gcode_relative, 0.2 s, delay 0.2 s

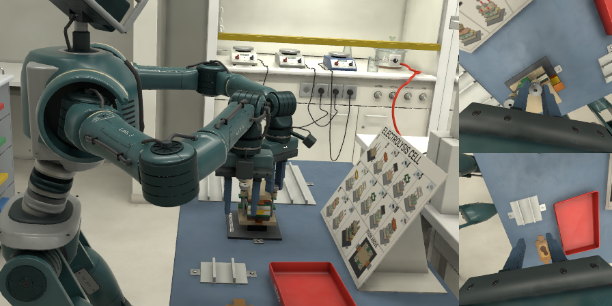R 356 -258 171, 0 0 -100, 99 -13 0, 42. L 490 -4 124, 0 0 -100, -81 -59 0, 25. Base. Camera 128 -1343 619, 17 94 -29, 99 -16 5

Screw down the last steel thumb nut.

T2 G91 G1 X0.6 Y0.3 Z0.0 A0.0 B0.1 C-0.4 S38.5
